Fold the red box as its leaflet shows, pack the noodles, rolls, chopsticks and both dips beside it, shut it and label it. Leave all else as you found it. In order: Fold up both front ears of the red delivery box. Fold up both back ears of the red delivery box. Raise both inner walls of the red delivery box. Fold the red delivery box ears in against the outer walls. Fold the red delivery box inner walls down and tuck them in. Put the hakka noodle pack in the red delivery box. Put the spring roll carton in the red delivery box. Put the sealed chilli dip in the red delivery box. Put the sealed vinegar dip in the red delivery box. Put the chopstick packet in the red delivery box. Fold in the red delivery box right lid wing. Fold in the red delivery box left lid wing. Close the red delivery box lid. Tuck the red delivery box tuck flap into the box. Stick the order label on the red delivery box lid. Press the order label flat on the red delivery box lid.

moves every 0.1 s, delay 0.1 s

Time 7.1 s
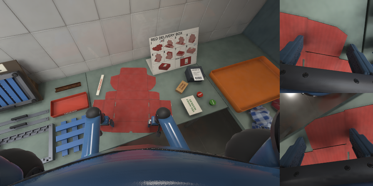C561 R526721308496600500400496500094e557652234 L439721308504600500400504500094e445652229 E495561

R500504499 L500504500
R500504500 L500504500
R500500500 L500500500
hold
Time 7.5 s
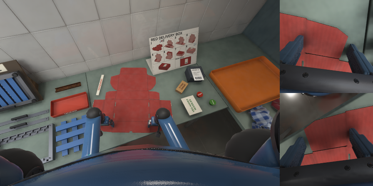C561 R526723308496600500400496500094e557652235 L439723309504600500400504500094e445653230 E495561

hold
hold
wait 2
R497501501 L503501500
R494502501 L506502500500501499500
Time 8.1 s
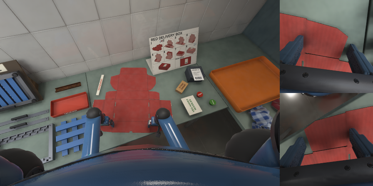C561 R526723308496600500400496500094e557652235 L439723308504600500400504500094e445652230 E495561

R491502501 L508502500
R491501501 L509501500
R493496500500500502500 L507496500
R495489500 L506489500500500498500
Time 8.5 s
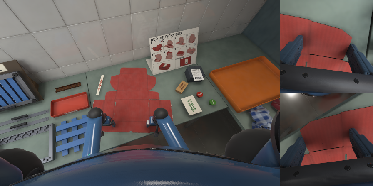C561 R524723308497600500400497500094e558652236 L442722308503600500400503501094e445652229 E495561

R492481500500500503500 L508482500
R488476500 L512477500
R482475500 L518475499
R482479501 L518480499
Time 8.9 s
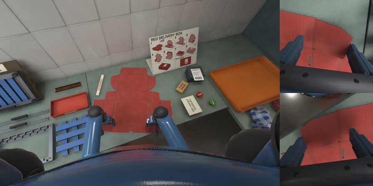C561 R522714308497600500400497501094e558652237 L443713309503600500400503500094e444652229 E495561

R500499501500500505500 L499501499499500494500
R520520500500500507500 L479521500499500492500
R519528500500500506500 L481528500500500494500
R507526499500500504500 L494526500501500496500
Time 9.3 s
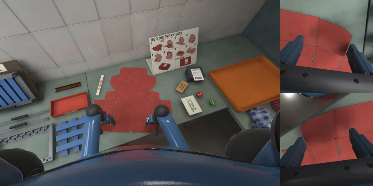C561 R525716308492600500400492501094e557651233 L441716308509600499400509500094e445652229 E495561

R496515499500500503500 L505515500500500497500
R490500500501500505500 L511500500500500495500
R488481501501500512500 L512481500500500488500
R488467500500500519486 L512467499500500481486
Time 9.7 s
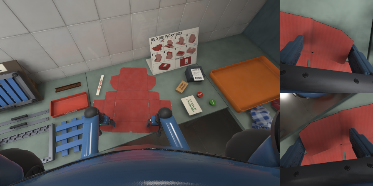C561 R522717308481598500402481501094e557651232 L443717308520598500402520500094e446653230 E495561

R484465499500500521500 L515465499500500479500
R482470499500500518466 L517469499500500482466
R480479500500499512500 L520479500500500488500
R478489501500500506480 L523489500499500494461
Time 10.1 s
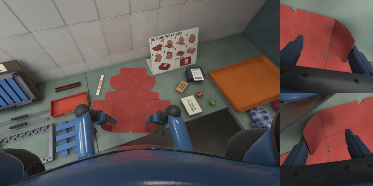C561 R516705308457590500410457501063e555651230 L450705308543590500410543500082e447653231 E495561

R474498501 L526499499
R473506500 L527506499
R473514500 L527513499500500501500
R475519500500500499500 L525519500
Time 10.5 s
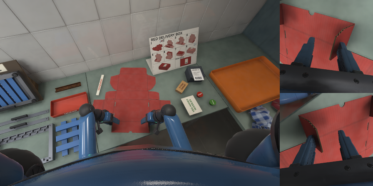C561 R504706308455589500411455501050e558651233 L461706308545589499411545500050e445652229 E495561

R482522500500500498500 L518523500501500501500
R489523500500500498500 L511524500501500502500
R494518500 L506518500
R497511500 L503511500
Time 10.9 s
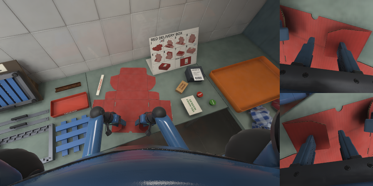C561 R497716308457591500409457501050e558652237 L469716308543590500410543501050e444652229 E495561

R499505500 L501505500
hold
hold
R499502500 L501502500
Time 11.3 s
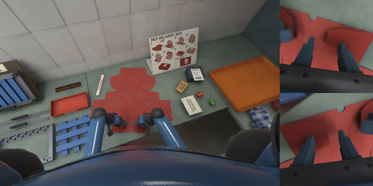C561 R496717308458591500409458501050e558652238 L469717308542591500409542501050e444652229 E495561

R501502500500499500500 L502502500
R506502501500498500500 L507502499499498500500
R512502503500497500500 L513502499499497499500
R516503503500496500500 L517502498500497499500
R517503503500496500500 L518502498500496499500
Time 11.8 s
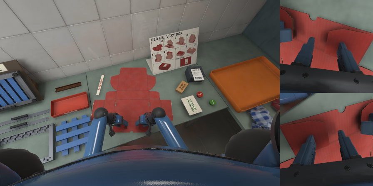C561 R500717309458591499409458498050e557652238 L472717308542591501409542498050e443652229 E495561

R517502503500496500500 L518503498499496499500
R515502502500496500500 L516502498499496499500
R509502501 L510502499
R503502501
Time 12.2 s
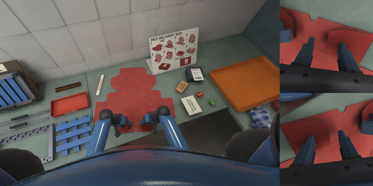C561 R506717310458591497410458492049e556652237 L478717308541591503409541493050e441652228 E495561

L502502500500500498500
hold
R501498501 L501498500
R502478504500500498500 L497478503499500501500
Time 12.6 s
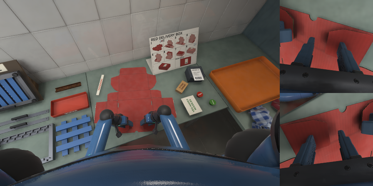C561 R507717310458591497410458492050e556652237 L479717308542591504410542493050e442652228 E495561

R504457510500501495500 L489458510499501504500
R510460524501501493500 L479460523500501507500
R518474539501500491540 L471474535499500509540
R523487549500500490540 L468487545499500510540
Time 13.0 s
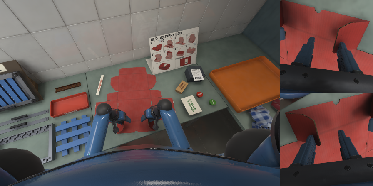C561 R511702321467595498406467493050e553653246 L470702317533594503406533493050e443653237 E495561

R523497554500500491540 L468497550499500510540
R521504555500500492536 L471504553499500509540
R518509554501500492500 L475509552499500508540
R516511553501500492500 L477511552500500507529
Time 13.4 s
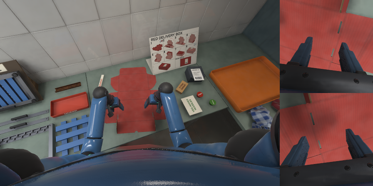C561 R519703341478598498403478493090e548652266 L459703336522598501403522493072e444652258 E495561

R515512553501500493500 L477512551500500507500
R515514553501500493500 L476514551500500507500
R515516550501500493500 L477516548501500507500
R515519533501500493500 L480519532501500507500
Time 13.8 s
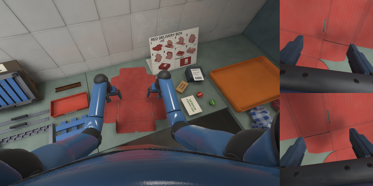C561 R526709365489599498401489492094e545644290 L449709358512599500401512493094e443644281 E495561

R513520515502500494500 L485520513500500506500
R507513503 L492512502500500504500
R502503498501500499500
hold
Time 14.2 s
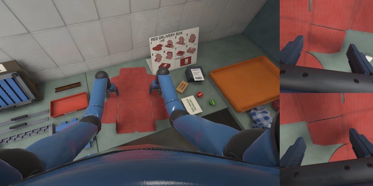C561 R530715371495600500400495492094e545642293 L444716364505600499400505493094e443642286 E495561

hold
R500512501 L499513501501500500500
R499523501 L499523501
R497519500 L502519501
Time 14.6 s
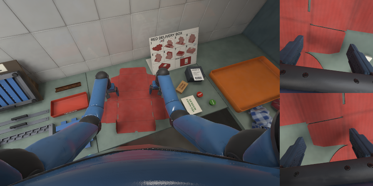C561 R530719371495600500400495492094e544641295 L443719364505600500400505493094e442641287 E495561

R494510499 L505510501
R493504499 L507503500
R491502499500501500500 L509502500
R493496500500501501500 L507497501
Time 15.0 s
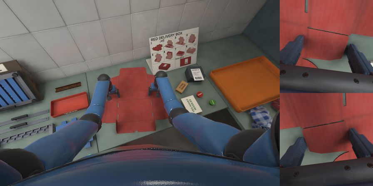C561 R528723372497600500400497492094e543641297 L445723365504600501400504493094e444640289 E495561

R495490500500500502500 L506491501
R493481500 L509482501
R488476499 L512475500
R482474498 L518474500
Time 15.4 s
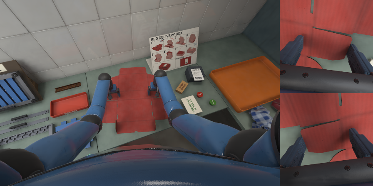C561 R527717371497600500400497493094e543642293 L446717365503600500400503492094e444642286 E495561

R482479498 L519479500500500497500
R501500499499500505500 L500500499500500495500
R521521501499500507500 L480522498500500493500
R519529502 L481529499500500494500
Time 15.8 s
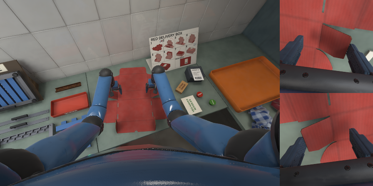C561 R526713371494600500400494493094e544642294 L448713365506600501400506493094e443642286 E495561

R506525501500500504500 L493525500501500496500
R495514499500500504500 L504514499501500496500
R490500498500500506500 L511499499501500495500
R487481499500500512500 L514482500501500488500
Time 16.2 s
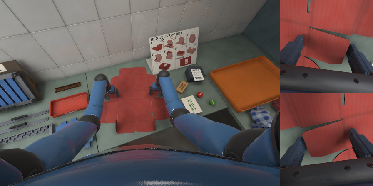C561 R528721371488599499401488493094e545641295 L445721365513599501401513492094e442641286 E495561

R488466499499500519486 L512467501501500481486
R484464498498500521500 L516464501501500479500
R483469499499500518466 L518469501501500482466
R480479499499500512500 L520479501501500488500
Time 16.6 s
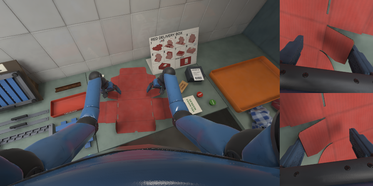C561 R522708370462593498408462494082e549643293 L452708365538593503408538493087e438642284 E495561

R477489498499500506476 L522489501500501494470
R474498498 L526498502
R473506498 L527506502
R473514498500500499500 L527514502
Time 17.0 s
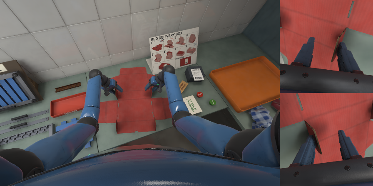C561 R511705370455589497411455494050e546643293 L462705366545589503411545494050e441642285 E495561

R475520498500500498500 L525519502500500501500
R482523499500500498500 L518522501500499502500
R489523499501500498500 L511524500500499503500
R494518499 L507519500
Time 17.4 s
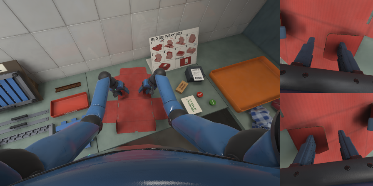C561 R502714369458590497410457494050e542641295 L472714366543590503410543493050e445641287 E495561

R496511500 L504511500
R498505500
L501503500
hold
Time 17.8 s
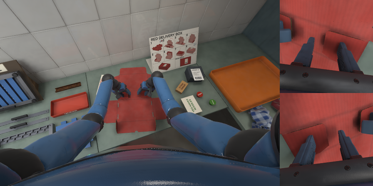C561 R500717370459591498409458493050e541640297 L473718367541591504409542493050e445640289 E495561

hold
R503480496499500498500 L498480496500500501500
R508458492500500496500 L495458491500500504500
R518458479501500493500 L487458476500500507500
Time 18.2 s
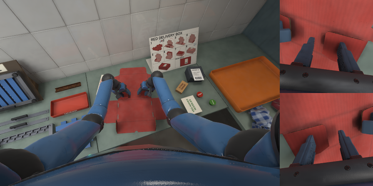C561 R502711368461592497408461494050e542643291 L472711365539592504408540493050e446643283 E495561

R529473461500500491540 L477473457499500510540
R540487455500500490540 L467488450499500511540
R547498459500500489540 L459498453499500510540
R553508470500500490540 L451508463498500509540
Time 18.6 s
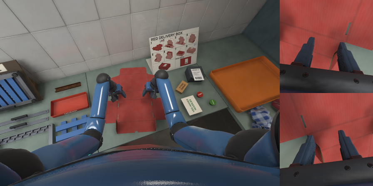C561 R516701353474597499404474493050e547650274 L461702349526597503404526493050e444650265 E495561

R558514482500500491540 L444515474498500509538
R561518488500500491500 L442518480499500509500
R561519489500500491500 L442519482499501509500
R548521491500500491500 L454521485499500508500
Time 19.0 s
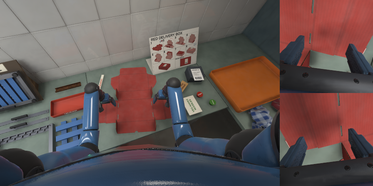C561 R541708345487599500401487493090e551652264 L437708337513599502401513492093e441652256 E495561

R531523495500500492500 L470523490499500507500
R516516498 L484516496499500505500
R506506500500500498500 L494506500500500503500
hold
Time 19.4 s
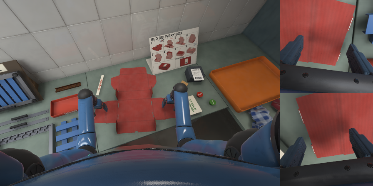C561 R553716343495600500400495493094e552652264 L425716334505600501400505492093e440652256 E495561

hold
hold
hold
R500500499
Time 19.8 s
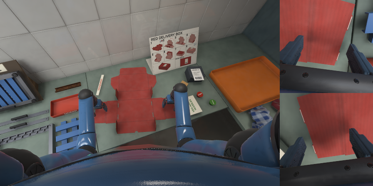C561 R553716343496600500400496493094e552652264 L425716334504600501400504493093e441652255 E495561

hold
R500508499 L500507499
R501518499500499500500 L500517498499500500500
R500518498 L501518498
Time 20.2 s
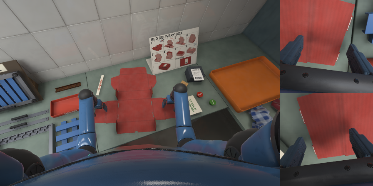C561 R553718343496600499400496493094e552652264 L425718333504600500400504493093e441652256 E495561

R497512499 L503512500
R494506499 L506506500
R492502500 L508502500
R492498499500500501500 L507498500
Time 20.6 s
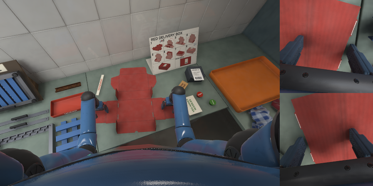C561 R551723343497600500400497492094e551652264 L427723333503600500400503492094e441652256 E495561

R495492500500500502500 L505492500500500498500
R494484500 L507484501
R490478499 L510478501
R484475498 L516475501
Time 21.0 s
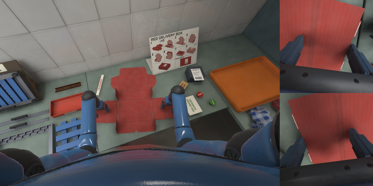C561 R550718342497600500400497492094e551652263 L428718333503600500400503492094e441652254 E495561

R480477497 L520476501
R494493498500500504500 L506493500500500496500
R518515500499500506500 L482515498500500494500
R523527502499500506500 L477526498500500494500
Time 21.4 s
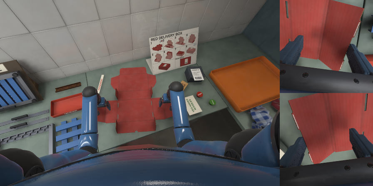C561 R548712343495600500400495492094e551653263 L430712334505600500400505492094e441652255 E495561

R511527501500500505500 L489527500501500495500
R499518499500500504500 L501518500501500496500
R491505499500500504500 L509505499501500496500
R488487499500500510500 L512488500501500490500
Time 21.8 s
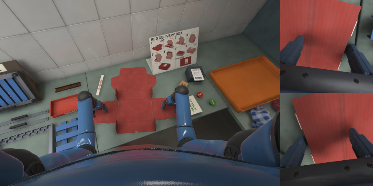C561 R551721342488599499401488492094e552652264 L427721333512599501401512492093e440652256 E495561

R488471499499500518500 L512472501501500483500
R482466498499500521500 L518466501502500479500
R476468497498499520500 L524468501501500479500
R473475498498499515500 L527475502501500485500
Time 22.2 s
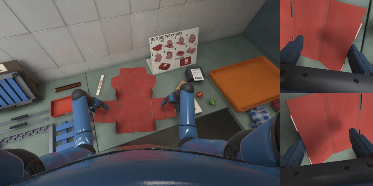C561 R545709342465594498407465493094e553652265 L433709334535594503407535493094e438652257 E495561

R470483498499500509500 L530482503501501492500
R470492497 L531491502500501496500
R472499497500500503500 L528499501500500496500
R477504498500500503500 L522505501
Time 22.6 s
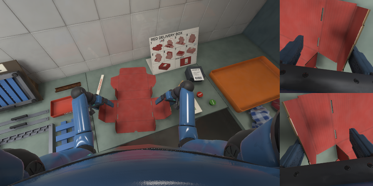C561 R534703341456590497411455493094e552652263 L445703335545589504411545493094e440652256 E495561

R483508498 L516508500
R499510499500500500500 L502509500500500500500
R517510501500500498500 L484509499499500502500
R520513501500500498500 L480513498499500503500
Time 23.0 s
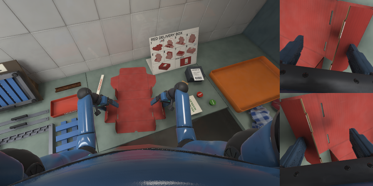C561 R531706341455589497411455493094e552652263 L448706335545589503411545493094e440652255 E495561

R514519500500500498500 L486519499500500503500
R506517500500500498500 L494517500
R500508500 L500509500
R495498500 L505498500
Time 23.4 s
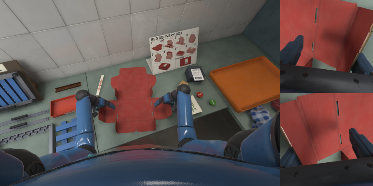C561 R535713341458591497410458493094e552652264 L443713334542591503410542493094e440652256 E495561

R492490499 L508490500
R489483499 L511483500
R485479499 L515479500
R482479498 L518479501
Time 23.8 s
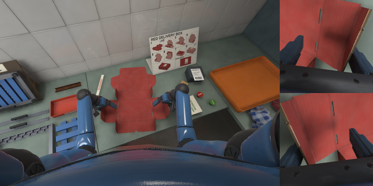C561 R532708341459591497409459493094e552652263 L447708335542591503409542493094e441652255 E495561

R479480498 L521480502
R475483498 L525483502
R471486498500500502472 L529486502500500499472
R472493498 L528492502
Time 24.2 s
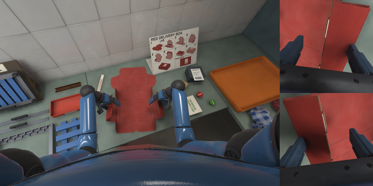C561 R522699341459591497409459493094e550652263 L456699335541591503409541493094e442652255 E495561

R476500498 L524499502
R477504498 L523504502
R473507498499499502500 L527508502
R479508498 L521508502
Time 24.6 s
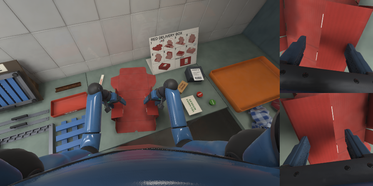C561 R512698340459591498409459493065e549652264 L466698337540592504409540493069e444652256 E495561

hold
hold
L500505500
R500505500 L500504500
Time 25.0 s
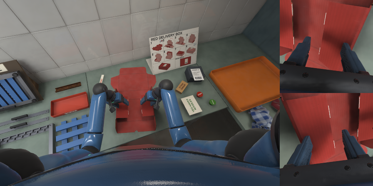C561 R508698340458591498409458493065e549652264 L470698337541591504409541493065e444652256 E495561

R500487500502501499500 L499485501502499501500
R501462501505502496529 L498458501505498504460
R503449505508497494500 L506448492509506506460
R506450509510489491500 L516455478512517507460
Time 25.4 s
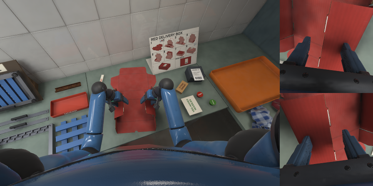C561 R509687339462593503408463491066e548652263 L470686336537592509408538495066e445652252 E495561

R510468515512478488500 L527477465515529507500
R513491523512467487500 L537499456516539507460
R515504527511462486500 L542512454515543506460
R515506528512461485500 L545515455513543505470
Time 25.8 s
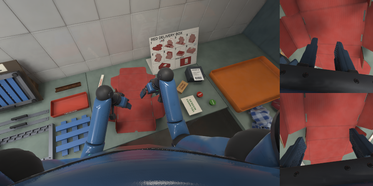C561 R513677348477597508415484451094e545650273 L483680321532594514414523546023e443653239 E495561

R513510529510460486500 L549518461511540503500
R511516529506459487500 L553521468509537502500
R508525530502459488500 L555523472507534502500
R504534532497459490500 L557524474506533502500
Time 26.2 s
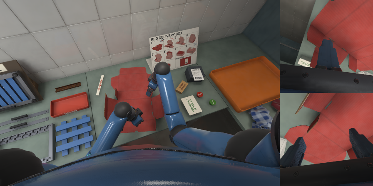C561 R519683361491599510459505409094e543647283 L506688304534594509454508589000e441653238 E495561

R502533528494465492500 L549520478505528501500
R502525521495474494500 L536515484504521500500
R501514511498485496500 L521509490502513500500
R500504503500494498500
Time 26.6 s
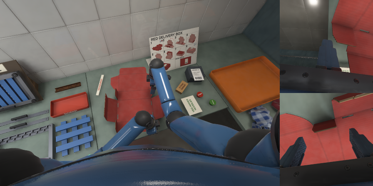C561 R519696371499600500506500400094e540641294 L524696295534594503490500600000e445653242 E495561

hold
hold
R499515500 L500514501
R500530501500501500500 L501529502500500499500
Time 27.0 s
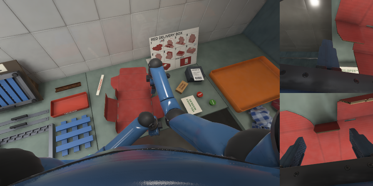C561 R519697372500600500509500400094e540641295 L525697296534594503492500600000e445653243 E495561

R500535500 L501534502
R500530499 L500530503
R500515493501501501500 L499515509502499500500
R500499487 L498498515505498500500
